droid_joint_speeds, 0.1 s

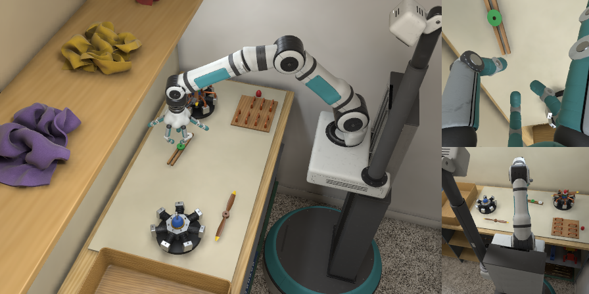R joints -14 39 78 -1 60 -90, 686 149 194, 5 -1 -100, -25 97 -2, 49, tips 0 -33 146, 111 -36 131, 19 26 147, -19 26 147, -113 -37 129. Torso joints 729. Base. Camera 178 1287 1487, 19 -65 -74, -96 -28 0

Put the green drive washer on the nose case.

[0.21, 0.14, 0.06, -0.02, -0.28, -1.82, 0.68, 0.000, 0.000, 0.000, 0.000, 0.000, 0.000, 0.000, 0.000, 0.000, 0.000, 0.000, 0.000, 0.000, 0.000, 0.000, 0.000, 0.000, 0.000, 0.00]
